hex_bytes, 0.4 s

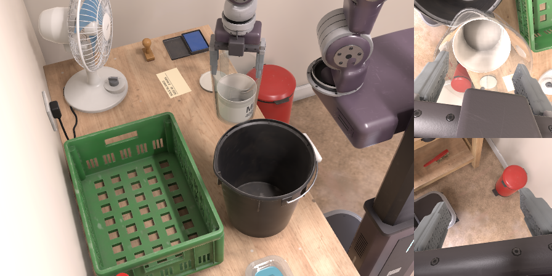R 588 797 1266, -59 78 20, 4 -22 98, 94. L 52 782 845, 0 100 1, -99 -1 13, 89. Camera 1182, -1 77 63, 100 2 0

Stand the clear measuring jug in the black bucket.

801801801800800800000BC954580D7EE808859017
